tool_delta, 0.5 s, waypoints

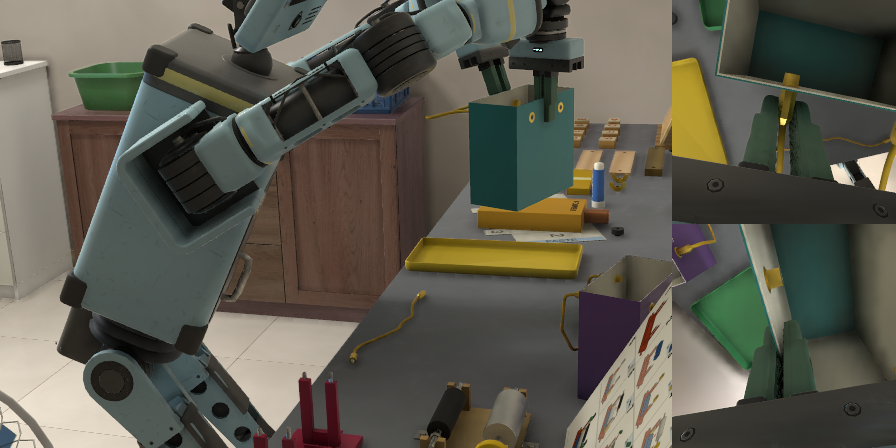R 323 337 1651, 1 100 0, -75 0 66, 3. L 271 334 1756, 27 93 -24, -67 0 -74, 11. Base. Camera 714, -2 29 96, 100 5 0

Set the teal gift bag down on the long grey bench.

R500500499500500501498 L501500500500500500520 B500500500
